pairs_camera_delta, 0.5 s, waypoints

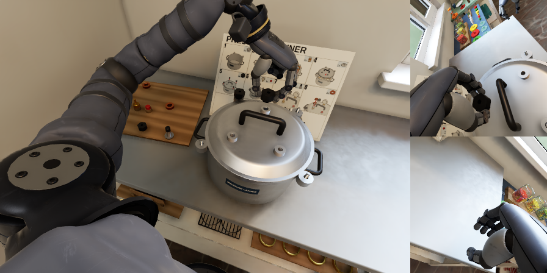R 510 259 384, 0 65 76, 43 -69 58, 34, tips 16 22 124, 21 71 125, 4 72 125, -13 72 121, -28 74 109. L 151 -103 466, 0 65 76, -98 -13 11, 27, tips 15 -24 124, 23 -66 125, 7 -67 125, -10 -43 56, -22 -42 51. Base. Head 41 50. Camera 557, 0 -65 -76

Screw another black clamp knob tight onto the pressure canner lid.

R: position x=+0 y=+0 z=+0 grip=+1 thumb thumb_x=+0 thumb_y=+0 thumb_z=+0 index index_x=+0 index_y=+1 index_z=+0 little little_x=+0 little_y=+0 little_z=+0 | L: position x=+66 y=+80 z=-100 rotation rx=-0.2 ry=-1.4 rz=-2.2 grip=-15 thumb thumb_x=+1 thumb_y=-11 thumb_z=-2 index index_x=-1 index_y=+6 index_z=-1 middle middle_x=+0 middle_y=+6 middle_z=-2 ring ring_x=+0 ring_y=+0 ring_z=+0 little little_x=+1 little_y=+1 little_z=+1 | base forward=+0 left=+0 turn_left=+0.0
